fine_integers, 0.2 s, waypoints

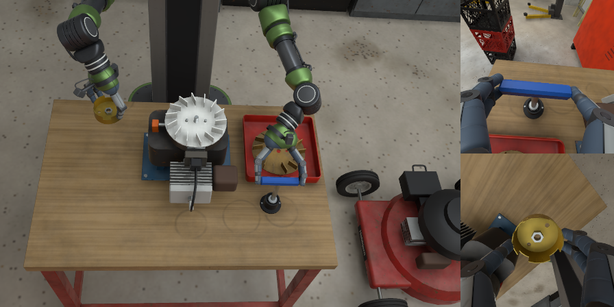R 448 -198 205, 0 0 -100, -67 -74 0, 71, tips 0 -44 145, 12 44 147, -12 44 146. L 633 276 145, 82 1 -57, 1 -100 1, 104, tips 0 59 145, 12 -61 147, -12 -62 147. Base. Camera 1284 -2 1319, -53 10 -84, 3 99 10
44784,-19819,20478,-29313,11267,-12,7102,0,-4391,14490,1151,4442,14652,-1151,4399,14636,63275,27630,14537,-27871,-180,-14491,10360,0,5918,14547,1151,-6147,14720,-1152,-6156,14658,0,0,0

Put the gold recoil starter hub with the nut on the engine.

45200,-16334,25848,-29275,11388,-2,5616,0,-1277,13818,1151,1745,14250,-1151,1797,14239,63239,27667,16748,-27854,-169,-14492,8860,0,2679,14468,1152,-3457,14824,-1151,-3256,14760,-5,-8,1
